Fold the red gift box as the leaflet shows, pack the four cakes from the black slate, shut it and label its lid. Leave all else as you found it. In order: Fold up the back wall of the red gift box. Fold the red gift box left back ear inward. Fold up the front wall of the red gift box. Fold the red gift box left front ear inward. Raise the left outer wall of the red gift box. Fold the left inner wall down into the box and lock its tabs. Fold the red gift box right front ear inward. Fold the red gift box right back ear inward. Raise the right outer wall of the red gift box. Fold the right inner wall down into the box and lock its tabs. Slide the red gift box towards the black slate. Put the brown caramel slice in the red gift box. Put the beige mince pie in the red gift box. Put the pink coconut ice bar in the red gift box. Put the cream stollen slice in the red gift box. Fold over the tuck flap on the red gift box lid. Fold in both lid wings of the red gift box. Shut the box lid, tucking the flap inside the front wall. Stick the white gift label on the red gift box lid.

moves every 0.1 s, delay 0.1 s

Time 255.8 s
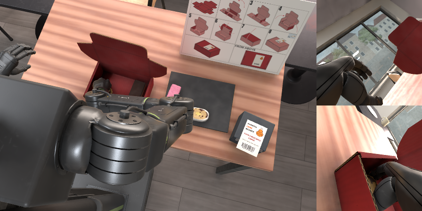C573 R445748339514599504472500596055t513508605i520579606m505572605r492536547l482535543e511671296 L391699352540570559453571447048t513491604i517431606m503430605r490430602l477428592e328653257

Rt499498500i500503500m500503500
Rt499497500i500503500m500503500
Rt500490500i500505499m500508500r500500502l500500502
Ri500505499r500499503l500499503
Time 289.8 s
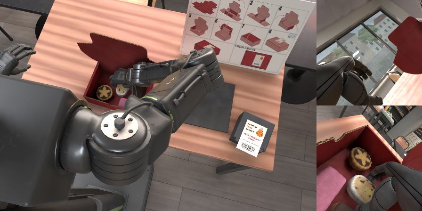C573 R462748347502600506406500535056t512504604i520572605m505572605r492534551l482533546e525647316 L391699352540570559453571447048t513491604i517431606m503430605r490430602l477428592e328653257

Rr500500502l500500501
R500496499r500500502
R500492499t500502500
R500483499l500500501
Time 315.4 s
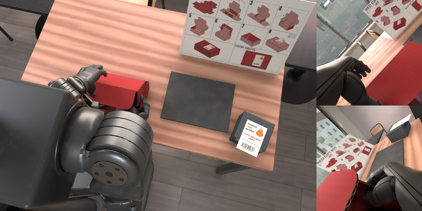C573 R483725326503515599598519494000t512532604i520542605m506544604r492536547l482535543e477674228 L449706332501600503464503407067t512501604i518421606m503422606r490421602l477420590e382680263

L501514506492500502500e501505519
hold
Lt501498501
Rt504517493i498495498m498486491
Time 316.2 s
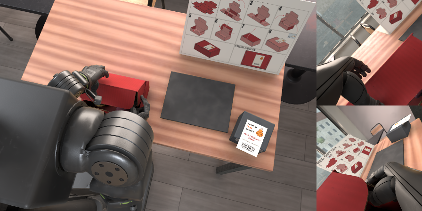C573 R483725326503515599598519494000t512532604i519542605m506544604r492536547l482535543e477674228 L449709333499600496464496407067t513502604i518422606m503423606r490422602l477421590e383681268

L499505498510500498500t500502500i500510500r500511500l500510502
L499506498513500497500i500509500m500505500r500505500l500505500
L499506499515500497500t501500500i500503500m500503500r500503500l500502500
L499506500516500496500t500497501i500499500m500501500r500503500l500503500e480498493
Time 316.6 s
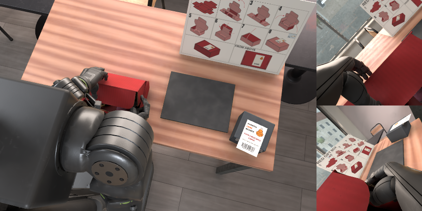C573 R483725326503515599598519494000t512532604i519542605m506544604r492536547l482535543e477674228 L449711333502600508464508407061t513505604i518432606m504432606r490432602l477430592e378680265

L500505500514500497500t500491501i500501499m500502499r500505500l500504500e482499498
Lm500502499
Lt500492501r500502500
Rt505517493m498486490 Lt501494501i500503500m500502500r500502500l500502500
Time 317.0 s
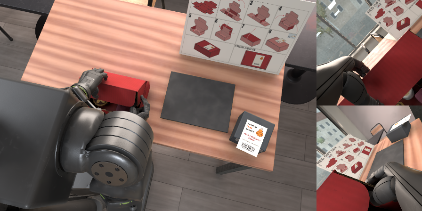C573 R483725326503515599598519494000t512532604i519542605m506544604r492536547l482535543e477674228 L449712333504598519465520408054t512500605i518432605m504434605r490436602l477434592e374680265

Lt501494501i500504500m500503500r500502500l500503500
hold
Ll500501500
Rt504513495i499496498m498489493e504501501
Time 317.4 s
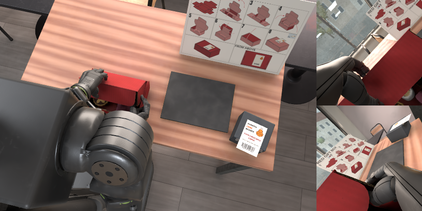C573 R483725326503515599598519494000t512532604i519542605m506544604r492536547l482535543e477674228 L449712333504598520465520409053t512500605i518434605m504435605r490438602l477437592e374680265

R501500500t501504499i500499500m499496498
Rt500499500i500501500m500501500e509502502
R502500499t500499500i500501500
Rt500499500i500502500m500502500e512502502
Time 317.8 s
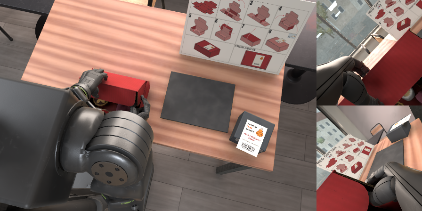C573 R483725326503515599598519494002t512530604i519543605m506545604r492536547l482535543e480674228 L449712333504598520465520409052t512499605i518434605m504435605r490438602l477437592e374680265

R502501496t500498500i500503500m500503500
R501501491t501495499i500508500m500507500r500499501l500500501e514499499 L500500500
R499501482t501489500i500514501m499512501r500498503l501498502e515497494
R498501474t501488500r500499505l500498504e515493489
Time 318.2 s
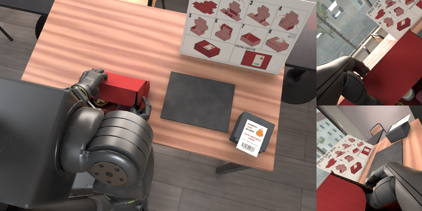C573 R483725323503515599598519494014t512524604i519550605m506552604r492535548l482534544e484674227 L449712333504598520465520409052t512499605i518434605m504435605r490438602l477437592e374680265

R507499469t500492500i500508500l500499503e513489482
R520497467t500499500r500500502l500500502e515485477
R537495466m500501500r500501503l500500501
R546495468t500503500i501501500l500500501
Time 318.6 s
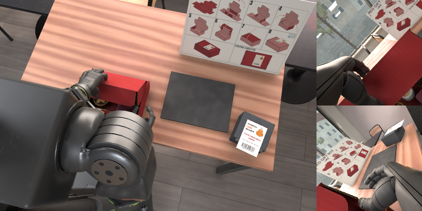C573 R488724312503515599598519494028t513518604i519558605m505558605r492534552l482533547e489670220 L449712333505598520465520409052t512499605i518434605m504435605r490438602l477437592e374680265

R538495477l500500501
Rr500500502l500500501
Rl500500501
Rl500500501
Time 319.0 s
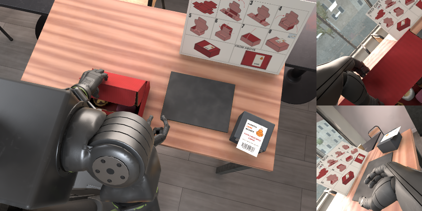C573 R498723306503515599598519494026t513520604i520559605m505559605r492535555l482533548e496665216 L450712333504598520465520409052t512499605i518434605m504435605r490438602l477437592e374680265

Rr500499501l501500501
Rl501500502
hold
R500500501
hold
R500501501 Li499502500
hold
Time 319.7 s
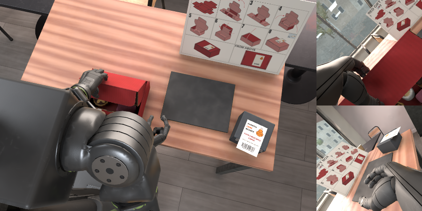C573 R498723307503515599598519494026t513520604i520559605m505559605r492534556l482533550e496665216 L449712333504598520465520409052t512499605i518434605m504435605r490438602l477437592e374680265

hold
hold
R520493514 L499503500505500498500e490500505
R539487526 L499505500510501497500e483500508
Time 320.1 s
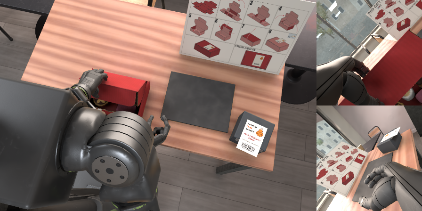C573 R498723307503515599598519494026t513520604i520559605m505559605r492534556l482533550e496666216 L449712333505598520465521409053t512499605i517434605m504435605r490438602l477437592e373680265

R550484532 L499508499515501496500e480499505
R545485529 L499510498518501496500t500495500e482497499
R530489520 L498514494523501495500i500502500e485495493
R515494510 L497516490526501494500i500503500m500502500r500501500e487495493
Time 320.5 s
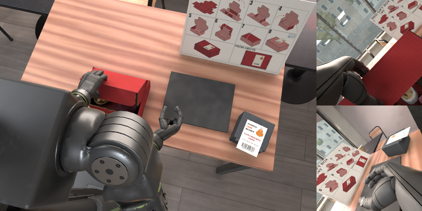C573 R513719316503515599598519494026t513520604i520559605m505559605r492534556l482533550e504665219 L449714333508593536466537414051t512498605i517434605m504435605r490438602l477437592e368679266

L498513490521501495500t500495500i500504500m500503500r500502500l500501500
L499508493r500503500l500502500
L500504497505501498500t501495500i500504499m500504499
R500500501 Lt501495500l500502500
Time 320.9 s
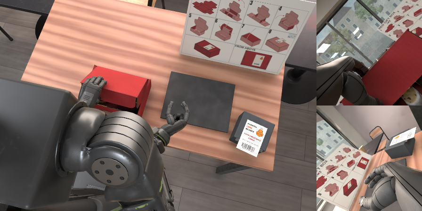C573 R515718317503515599598519494026t513520604i520559605m505559605r492534556l482533550e505665219 L449717331513583555467556424049t512497605i517435606m504436605r490439603l477438592e365678265

Lt501494500
Lt501493500i501504500
R495500507500495496500 Ll500501500
R486499521498487491500
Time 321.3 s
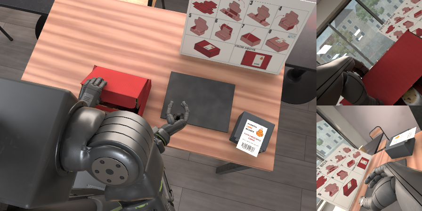C573 R515718318503515599598519494026t513520604i520559605m505559605r492534556l482533550e505665219 L449717331514582555467557424048t512497605i518436605m504437605r490439603l477439592e365678265

R480499532497478485500 Lt500493500m500504499r500502499l500502500
R479500535496472481500
R480502533495468478500
R482503530495466477500
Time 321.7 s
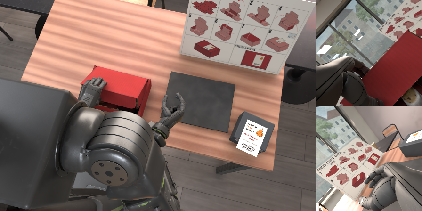C573 R509718327483519597598503517026t513520604i520559605m505559605r492534556l482533550e512667226 L449717331514582555467557424047t512497604i518436605m504438605r490440602l477441592e365678265

R483503528495465477500
R485502526495465477500
R485502525495466477500
R486501524495466477500
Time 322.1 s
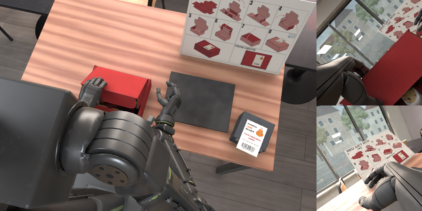C573 R502719336454533583582480553026t513520604i520559605m505559605r492534556l482533550e524665235 L449717331514582555467557424047t512496604i518436605m504438605r489440602l477441592e365678265

R485502523494466477500
R483502524494465477500
R482502525494465477500
R482502524495465477500
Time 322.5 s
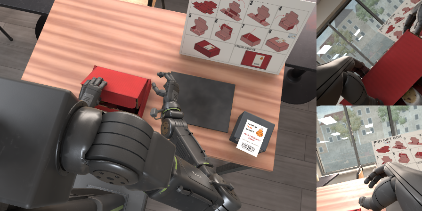C573 R496721344437551559549467581026t513520604i520559605m505559605r492534556l482533550e535661248 L449717331514582555467557424047t512496604i518436605m504438605r489440602l477441592e365678265

R482502524495466476500
R481503523495466476500
R479504523495466476500
R478505523495466476500
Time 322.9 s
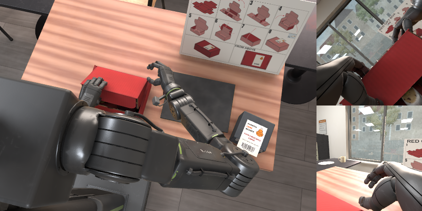C573 R489722351436570530505464593026t513520604i520559605m505559605r492534556l482533550e544654268 L449717331514582555467557424047t512496604i518436605m504438605r489440602l477441592e365678265

R476508524494466476500
R473511525494466476500
R470516527495469478500
R465521529496475481500
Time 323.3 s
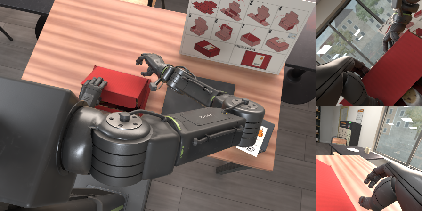C573 R480726358449586503462474589026t513520604i520559605m505559605r492534556l482533550e543643297 L449717331514582555467556424047t512496604i518436605m504438605r489440602l477441592e365678265

R463522525498484487500
R464520516499491492500
R469515505
R476511496
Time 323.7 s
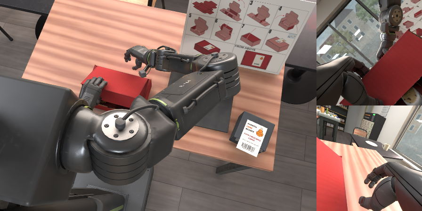C573 R470734365462592493443483580026t513520604i520559605m505559605r492534556l482533550e531643313 L449717332514582555467556424046t512496604i518436605m504438605r489440602l477441592e365678265

R481508492
R483507489 Li499504499r500501500
R486505491 L500501500501501500500
L500503500503502499500
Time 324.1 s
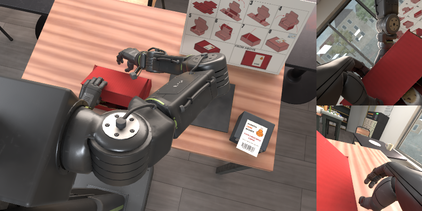C573 R463737363463593492442484580026t513520604i520559605m505559605r492534556l482533550e528647312 L449717331514582555467556424046t512496604i518437605m504438605r489440602l477441592e365678265

R496501497 L500506501503503499500
L501509502502503499500t500492500i500505500m500504500l500501500
Rt501499501 L501511502
L501514502
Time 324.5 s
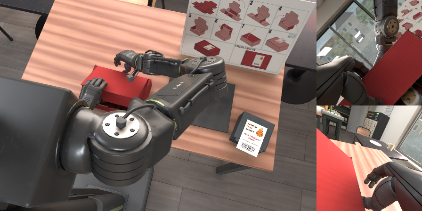C573 R462737362463593492442484580026t511521604i520559605m505559605r492534556l482533550e528648312 L449719332516581557466559427044t512496604i517438605m503440604r489441602l477442592e364679267

Rt502499501 L500516501501501500500
L499518499504500499500
Rt503499500 L499516498505500499500
hold
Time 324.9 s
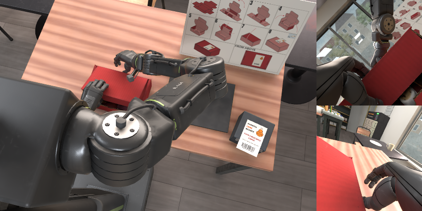C573 R462737362463593492442484580026t511521605i520559605m505559605r492534556l482533550e528648312 L449724332517579559466561428043t512496604i517439605m503441605r489441602l477442592e365679269

hold
hold
Rt504498500
hold
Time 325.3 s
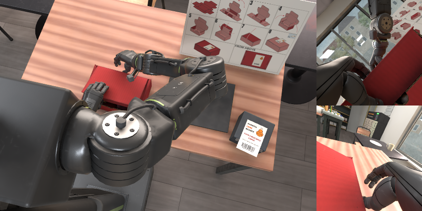C573 R462737362463593492442484580025t512521604i520559605m505559605r492534556l482533550e528648312 L449726331517577561466563430043t512496604i517439605m503441605r489441602l477442592e365680269

Rt504497500 Lt500494500i500501500m500501500
Rt504497501 L498500499t500498500
L497498497499500500500t500501500i500499500m500499500r500499500l500499500
Rt504497501 L496497495497500501500t500501500i500499500m500498500r500498500l500498500
L496496495495501501500t500501500i500498500m500498500r500497500l500497500
L497496495489500503500t500501500i500498500m500498500r500497500l500497500
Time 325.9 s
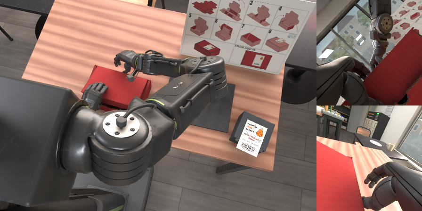C573 R462738362463593492442484580028t514519605i520559605m505559605r492534556l482533550e528648312 L448725330517579559465560428049t512499604i517437605m503438605r489439602l477441592e364679268

L497496496484500504500t500504500i500493500m500493500r500493500l500493500
L498497496480500506500t501509499i500482499m500483500r500484501l500483499
Rt501500500 L498498496479500506500t501510499i500479499m500480500r500483500l499480497
L498498495480500505500t501504500r500486500l500485497
